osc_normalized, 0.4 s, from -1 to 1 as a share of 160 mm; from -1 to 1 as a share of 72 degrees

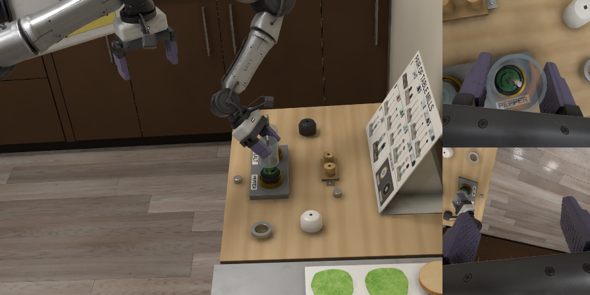R 524 34 1463, 0 0 -100, 0 -100 0, 94. L 309 398 984, 54 45 -71, 63 -77 -1, 55. Base. Camera 1762 -337 2127, -76 31 -57, 44 89 -11

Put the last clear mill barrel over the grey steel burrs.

[0.000, 0.000, 0.000, 0.000, 0.000, 0.000, -1.00, 0.000, 0.003, -0.183, 0.000, 0.000, 0.000, 0.04, 0.000, 0.000, 0.000]
